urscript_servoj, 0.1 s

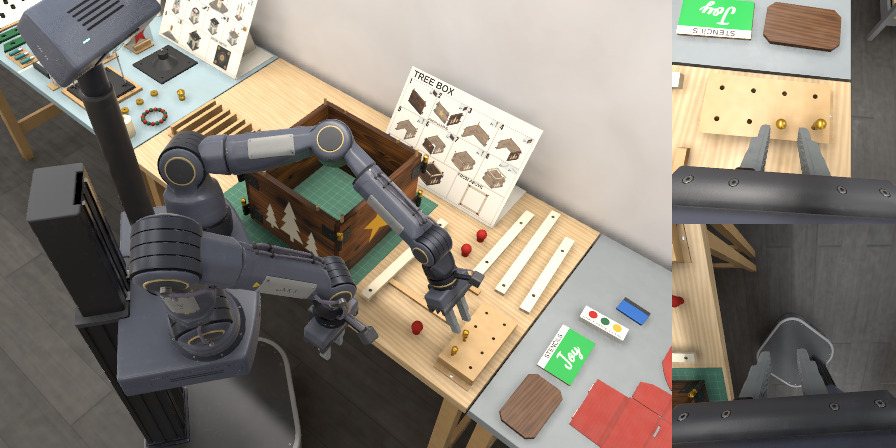R joints -9 0 -15 129 -26 51 58, 302 -275 233, 0 0 -100, -75 -67 0, 30. L joints -14 85 37 52 -63 41 5, 622 -199 94, 31 -39 -87, -79 -61 0, 31. Torso joints 586. Base. Camera 182 -854 1313, 14 63 -77, 98 -20 1
servoj([-0.1546, 0.0075, -0.2697, 2.2586, -0.4492, 0.8861, 1.0166]) # right
rq_move(186) # right
servoj([-0.2495, 1.4880, 0.6385, 0.9048, -1.1045, 0.7144, 0.0910]) # left
rq_move(183) # left
set_torso([0.586])
set_base([0.000, 0.000, 0.0000])

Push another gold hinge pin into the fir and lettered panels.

servoj([-0.2540, 1.5117, 0.6398, 0.8741, -1.1016, 0.7136, 0.0750]) # left
